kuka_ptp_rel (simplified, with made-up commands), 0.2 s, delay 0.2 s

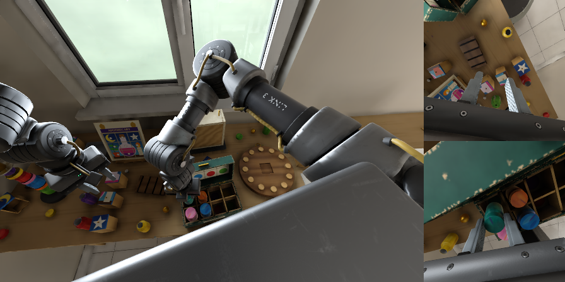R joints 93 -11 -120 118 -61 -11 -124, 313 5 128, -1 1 -100, -36 -93 -1, 33. L joints 113 33 -110 139 -71 7 -138, 380 220 288, 0 0 -100, -49 87 0, 42. Torso joints 800. Base. Head -20 54. Camera 119 -25 726, 55 -20 -81, -34 -94 0

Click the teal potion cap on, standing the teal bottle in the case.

R: PTP_REL {A1 -3.13, A2 0.35, A3 -0.43, A4 -2.39, A5 -0.64, A6 -1.72, A7 -2.21}
R: GRIP(0.0)
L: PTP_REL {A1 0.11, A2 0.11, A3 0.04, A4 0.12, A5 0.00, A6 0.08, A7 0.02}
